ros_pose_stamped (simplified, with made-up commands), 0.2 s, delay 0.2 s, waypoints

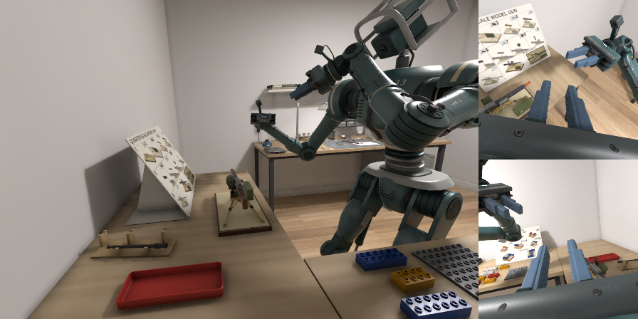R 451 -238 294, 33 92 20, 94 -34 6, 26. L 399 -97 367, 53 -70 -48, -84 -51 -18, 22. Base. Camera 850 601 345, -31 -92 -24, -94 32 -4
right_pose: {position: {x: 0.4514, y: -0.2379, z: 0.2936}, orientation: {x: -0.505, y: -0.382, z: -0.646, w: 0.426}}
right_gripper: {position: 0.0265}
left_pose: {position: {x: 0.3987, y: -0.0971, z: 0.3666}, orientation: {x: 0.726, y: -0.463, z: 0.476, w: 0.179}}
left_gripper: {position: 0.0222}
base: {forward: 0.0000, left: 0.0000, turn_left: 0.000}

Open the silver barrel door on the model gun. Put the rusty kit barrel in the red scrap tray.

right_pose: {position: {x: 0.4514, y: -0.2380, z: 0.2937}, orientation: {x: -0.506, y: -0.381, z: -0.647, w: 0.424}}
left_pose: {position: {x: 0.4018, y: -0.1059, z: 0.3525}, orientation: {x: 0.727, y: -0.460, z: 0.476, w: 0.182}}
